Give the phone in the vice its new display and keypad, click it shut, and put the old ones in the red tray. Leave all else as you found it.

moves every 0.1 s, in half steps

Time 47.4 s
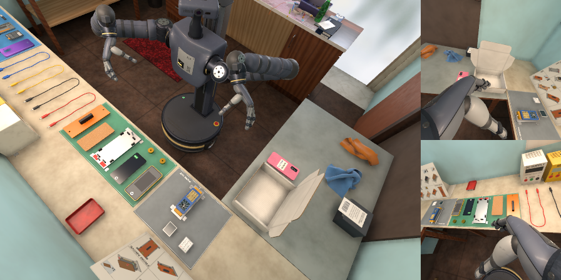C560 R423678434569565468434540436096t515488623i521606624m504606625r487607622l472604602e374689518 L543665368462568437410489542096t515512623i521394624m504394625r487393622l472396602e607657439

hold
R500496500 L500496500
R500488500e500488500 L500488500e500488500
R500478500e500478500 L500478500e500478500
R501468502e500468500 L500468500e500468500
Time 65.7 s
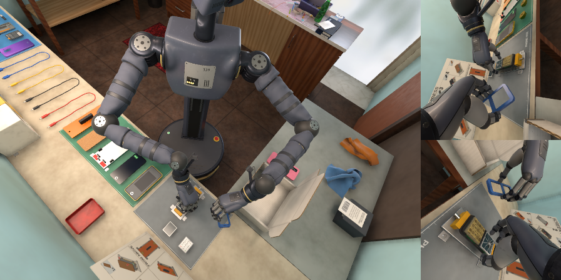C560 R501728299473591467577500436031t515515624i515579625m506543574r490541566l479539560e421677360 L539717290490591459599513505042t516481624i521424626m504424626r488425621l473429609e620668368

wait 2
Rt500506500i500496500
Lt500460485
Ri500496500
Rt500499500i500496500
hold
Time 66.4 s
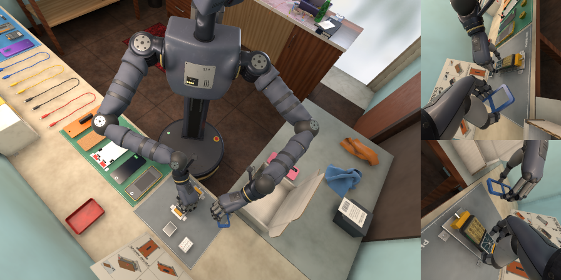C560 R500728299473591467577500436026t515519624i515575625m506543574r490541566l479539560e421677360 L539717290490591459599513505042t514481624i521424626m504423626r488425621l473429609e620668368

Rt500501500i500501500
Rt500506500i500497500m500500499r500500499l500500499
Rt500508499i500495499m500500497r500500497l500500497
R500498500t500508499i500494499
R500496500t501508499i501493499m500500497r500500497
R500484500m500500497r500500497l501501498
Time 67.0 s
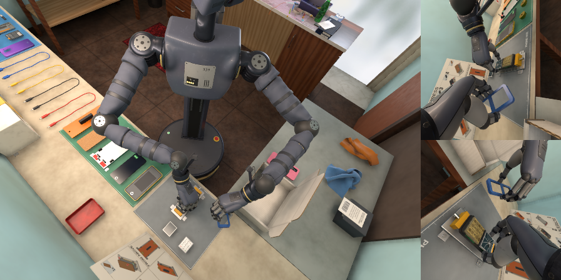C560 R500727299473591467577500436022t515521624i515572625m506543571r490540563l478539557e421677360 L539717290490591459599513505042t514481624i521424626m504423626r488425621l473429609e620668368

R500466500t501508499i501493500m500500497r500500497l501501498
R493448499500502500500t500505499i500495499m500500497r500500497l501501498 Lt503460485m501515495r500505499
R479438497498508501500t500504499i500496499m500500497r500501498l500501498
R453442489496520500500i500496499m500501498e472472502
R422464484492536497500e461480512
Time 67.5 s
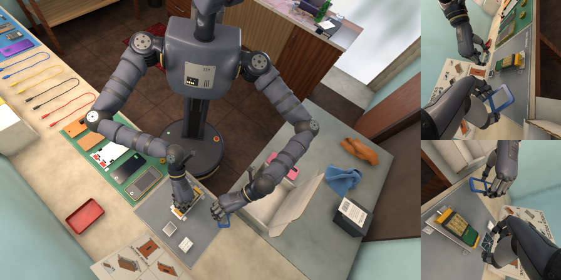C560 R493713297470590468569498428022t515521624i515572625m506544566r490541560l479541554e417671360 L539717290490591459599513505042t514481624i521424626m504423626r487425621l473429609e620668368

R399482479488546499500e455496522
R388494478488550499500t500505500i501495500e457506527
R385498477488552499500t500506499i501494499r499501499e460508528
R384500476487552500500t500507499i501493499m500500499r499501498l500500499e466506525
R384502476487552500500t501509499i501492499m500500498l500500498e471506523
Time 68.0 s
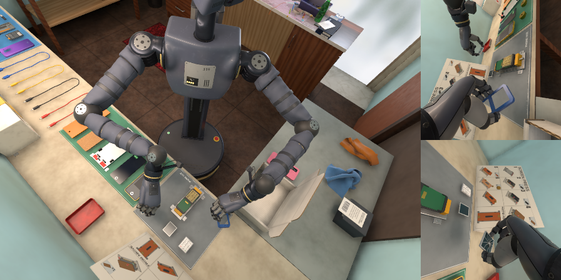C560 R461712291457587475528487405022t515521624i515572625m506544566r490542558l478541553e406672367 L539717290490591459599513505042t514481624i521424626m504423626r487425621l473429609e620668368

R384500476487552500500t501510498i501491498m500500497r500501498l500501498e476502518
R384500476487552500500t501508499i501492499r500501498
R384500476487552500500t501509498i501490498 Lt504460485
R384500476488552499500t501508499i501492499m500501499
R382498476488552499500t501509498i501490498e494498505
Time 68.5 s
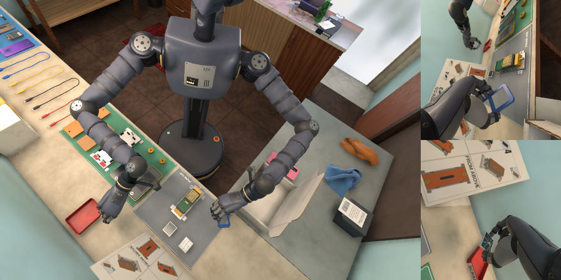C560 R428712285450586489479475406022t515522624i515572625m506545563r490543556l478542551e401673371 L539717290490591459599513505042t515481624i521424626m504423626r487425621l473429609e620668368

R384500476487552500500t500508499i501492499e499494498
R384500476487552500500t500509498i501491498
R394512478489546501500t500510498i501489498
R414534481491538500500
R443548487494526501500
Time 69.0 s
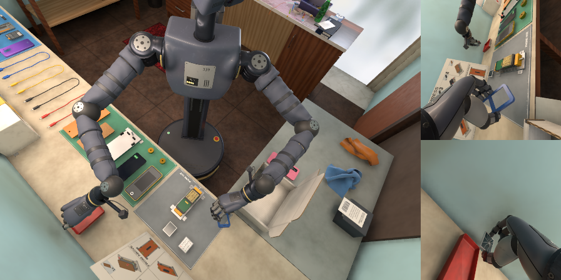C560 R402715280448586501443467424022t515522624i515572625m506545563r490543556l478542551e403674370 L539717290490591459599513505042t515481624i521424626m504424626r487425621l473429609e620668368

R473550495496512502500i501490498
R495536498
R503518501t501507499i501493499
Rt501504499i500496499m500499501
Rm500499502r500499501l501499501
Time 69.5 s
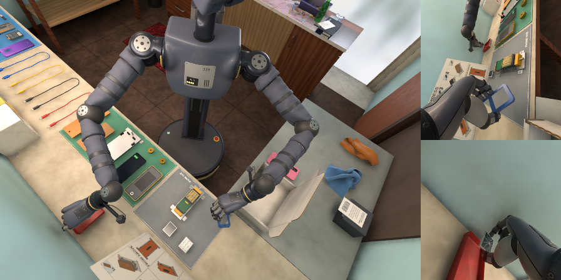C560 R398723279448585503440466428023t515521624i515572625m506545563r490543556l478542551e405677369 L539717290490591459599513505042t515481624i521424626m504424626r487425621l473429609e620668368

R500498500m500499503r500499502l501499502
hold
hold
hold
R499516503497498499500
R497532504496498497500
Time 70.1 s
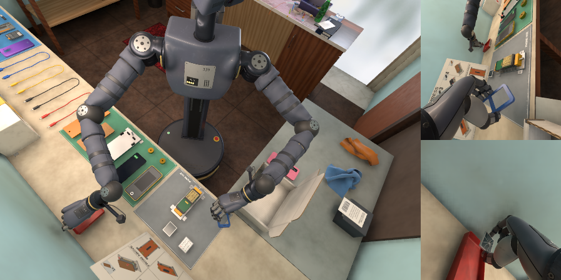C560 R398723279448585502440465428022t515521624i515572625m506544566r490542559l479541553e405677370 L539717290490591459599513505042t515481624i521424626m504424626r487425621l473429609e620668368

R496538506496498497500e495510509
R498534505496496497500
R499518503
hold
hold
Rt500503500i501497500m500500501r500500501
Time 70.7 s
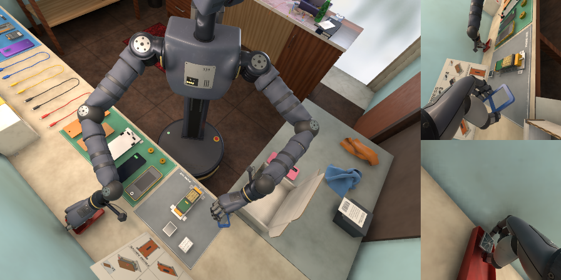C560 R398731280450586499441465427022t515521624i515572625m506544566r490542559l479541553e404680371 L539717290490591459599513505042t515481624i521424626m504424626r487425621l473429609e620668368

Rt500501500i500499500r500500501
R500498500t500499500i500501500m500500499r500500499
R500496500t500498500i500502500m500500499r500500499
R500494500t500497500i500503500
R500490500
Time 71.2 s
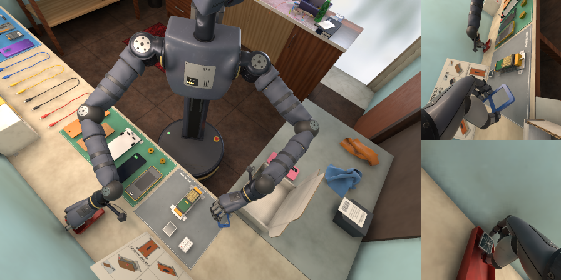C560 R398730280450586499441465427026t515519624i515574625m506544565r490542559l479541553e404679371 L539717290490591459599513505042t515481624i521424626m504424626r487425621l473429609e620668368

R500474500t500498500i500502500m500500503r500500502l500500502
R501456502t500498500i500502500m500499506r500500503
R508438503500496500500m500500506r500500504
R520430504503490501500m500500505r500500502l500500502
R547436511507478501500m500500503r500500502e478472506
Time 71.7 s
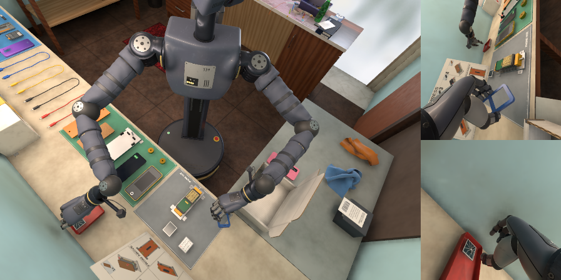C560 R400717281449586498444465425029t515516624i515577625m506544572r490542562l478541556e400675372 L539717290490591459599513505042t515481624i521424626m504424626r487425621l473429609e620668368

R577450517510464502500m500500502r500500502l500500502e477476509
R602474524512450503500e482484509
R619494525515442504500m500500501r500500502
R626504522517440503500r500499501l500499501
R629508514517438503500r500499501
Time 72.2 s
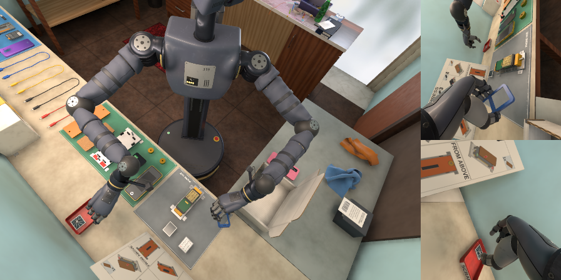C560 R428711286451586485486475404029t515516624i515577625m506544574r490542565l478541558e397672373 L539717290490591459599513505042t515481624i521424626m504424626r487425621l473429609e620668368

R627508506516438501500r500499501e516494483
R627506497516438501500l501500501e524490475
R626504484516436501500l501500501e535486466
R624506476517438503500
R622504468514438502500l500499501
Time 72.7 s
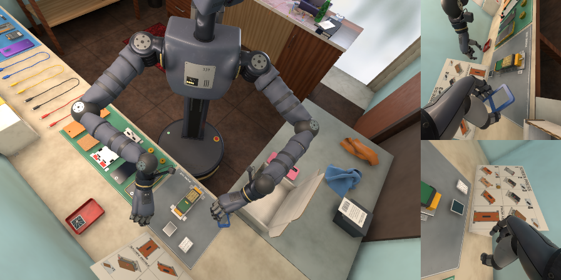C560 R460712284460588473538489408029t515516624i515577625m506544574r490541566l479540559e406669365 L539717290490591459599513505042t515481624i521424626m504424626r487425621l473429609e620668368

R619508465514440502500
R598528469513450500500
R575548475509462500500
R541558485504478500500
R514552493502492499500
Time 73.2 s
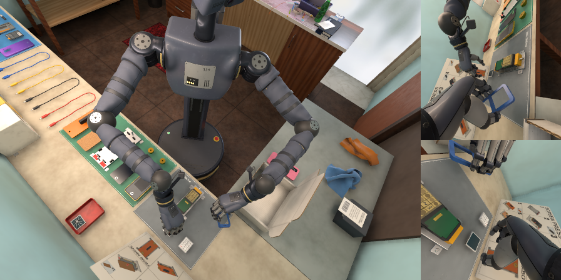C560 R488722276472590468576500435029t515516624i515577625m506544574r490541566l478539560e421670358 L540717290490591459599513505042t515481624i521424626m504424626r487425621l473429609e620668368

R502532499
hold
hold
hold
hold
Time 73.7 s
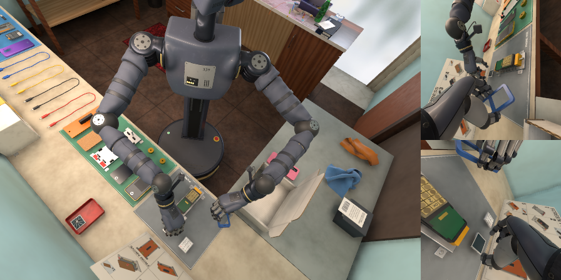C560 R488726276473590467576500435029t515516624i515577625m506544574r490541566l478539560e422672358 L539717290490591459599513505042t515481624i521424626m504424626r487425621l473429609e620668368

R497514499t500498500i500502500
R495526498e503504501
R497532499500498500500i500502500
R497528499 Lm500515494r500504500
R500520500
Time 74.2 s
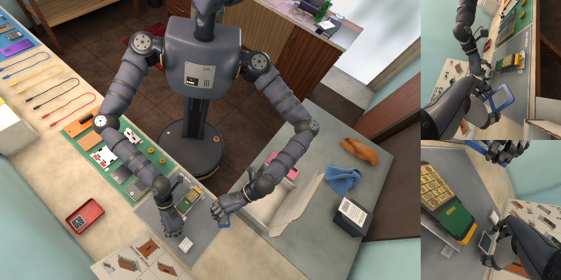C560 R487733275473591467577500436032t515514624i515579625m506544574r490541566l478539560e423674358 L539717290490591460599513505042t515481624i521424626m504424625r487425621l473429609e620668368

R500510500
hold
R500500500
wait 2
Rt500505500i500495500
hold
Rt500505500i500495500
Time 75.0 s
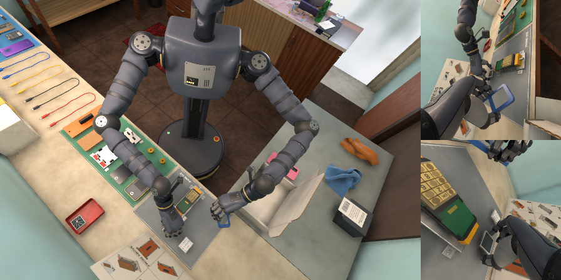C560 R487733275473590467577500436027t515517624i515576625m506544574r490541566l478539560e423675359 L539717290490591459599513505042t515481624i521424626m504424625r487425622l473429609e620668368

Rt500504500i500495500
Rt500504500
Ri500495500
Rt500502500i500498500
Rt500506499i501494499m500500498r500500498l501500498
Rt501510498i502490498m500500497r500500497
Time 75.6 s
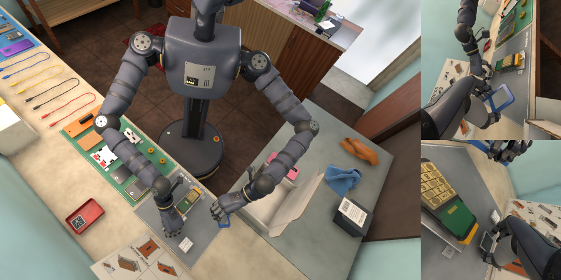C560 R487733275473590467577500436023t515520624i515572625m506544574r490541565l478539559e423675359 L539717290490591459599513505042t515481624i521424626m504424625r487425622l473429609e620668368

Rt501511498m500500497l501501497
R500498500t501512498i501488498m500500497r500500497
R500494500m500500497r500500497l501500497
R500484500m500500497l500500498
R498470501m500500497r500500497l500500498
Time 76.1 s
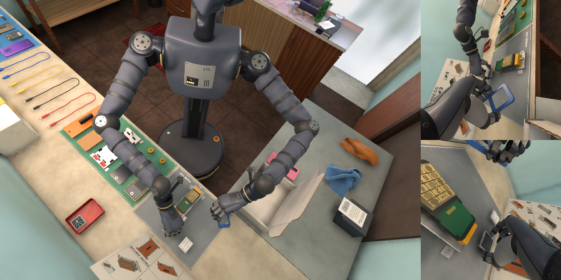C560 R487732275473590467577500436021t515521624i515571625m506544569r490540561l479539555e423674358 L539717290490591460599513505042t515481624i521424626m504424625r487425622l473429609e620668368

R504458509m500500497l500500498
R512452521497500499500
R522458541494500501500m500500497r500501497l500501498
R534478561490500503500
R542494573488500503500
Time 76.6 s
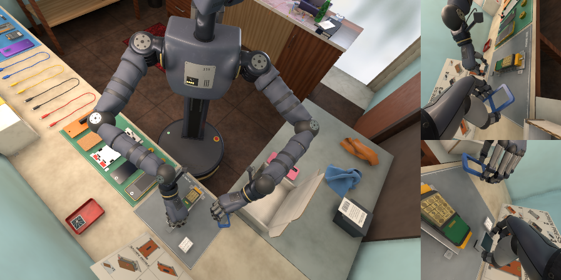C560 R492722284473589463577497436021t515521624i515571625m506544565r490541557l479540552e419673359 L539717290490591460599513505042t515481624i521424626m504424625r487425622l473429609e620668368

R542502575488502503500m500501498r499501499l500501499e499518507
R537506564490502503500
R527510543494500501500
R513512523r500501499
R504506509
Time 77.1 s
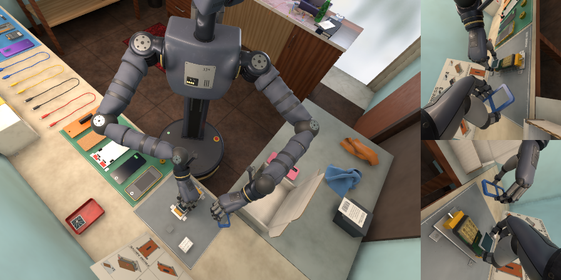C560 R500723297471585456577493436022t515521624i515571625m506545563r490542556l478541552e420677361 L539717290490591460599513505042t515481624i521424626m504424625r487425622l473429609e620668368

R501502502500500500500 Lt502460485r501505499
hold
hold
hold
R498508501
R497514499499498498500
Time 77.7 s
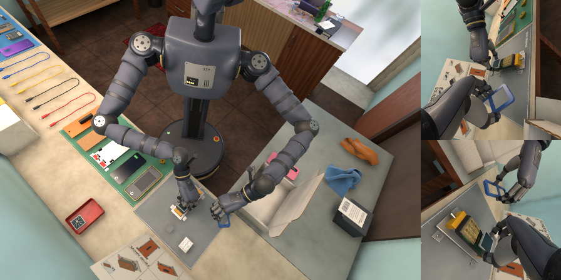C560 R501725298471585456577493436022t515521624i515571625m506545563r490543556l478541551e420678361 L539717290490591459599513505042t515481624i521424626m504424625r488425621l473429609e620668368

R497514499
R498510501
R498506505
R500502509
R501502506509500500500
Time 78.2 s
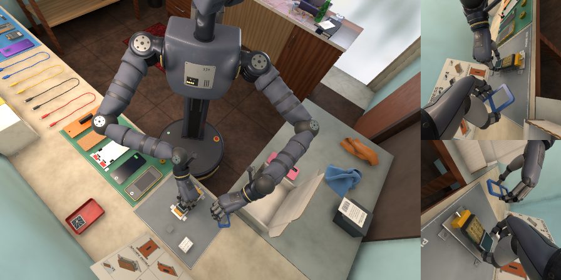C560 R500727299472585456577493437022t515522624i515572626m506545563r490543556l478541551e419680362 L539717290490591459599513505042t515481624i521424626m504424625r488425621l473429609e620668368

R502504499518500500500
R500504496519500498500
R500502496516500492500
R498502496512500492500
R499504498505500493500
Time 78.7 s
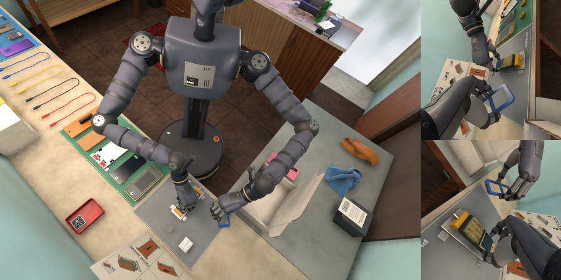C560 R500727298476592469577499436022t515522624i515572626m506545563r490543556l478541551e420677361 L539717290490591459599513505042t515481624i521424626m504424625r488425621l473429609e620668368

R498504501500500496500
R497502504495500498500
R496502502
R496502502497500499500
hold
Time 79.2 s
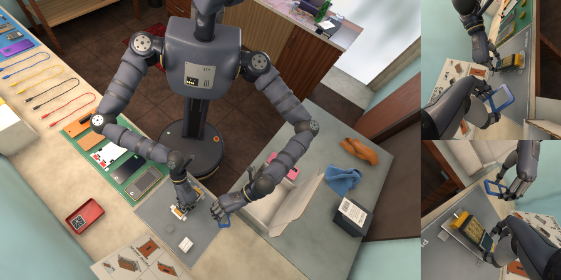C560 R500727299478592466577495436021t515522624i515572626m506545563r490543556l478541551e418678362 L539717290490591459599513505042t515481624i521424626m504424625r488425621l473429609e620668368

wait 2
Rt501505499i500494499
R498500501t500499500i500499500
Rt500498500i500501500
R500498500t500497500i500502500
R500496500t500496500i500503500
R501492502t500494500i500506500m500499503r500499502l500499502
R509482509501500502500i500504499m500499506r500497503l500499504
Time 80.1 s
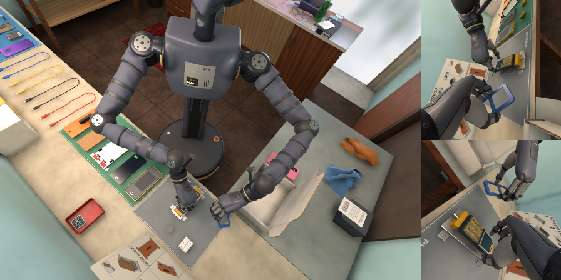C560 R500726299477592467577496436030t514516624i515578626m506544564r490542557l478541552e418678362 L539717290490591460599513505042t515481624i521424626m504424625r488425621l473429609e620668368

R519476522500500504500r500498506l500499503
R535486536501500506500t501499500m500500506r500499504l501498503
R542502546501500506500m500500506l501498503e532504489
R533518537r500500502l501499503e528510493
R518528518501502502500r500500502
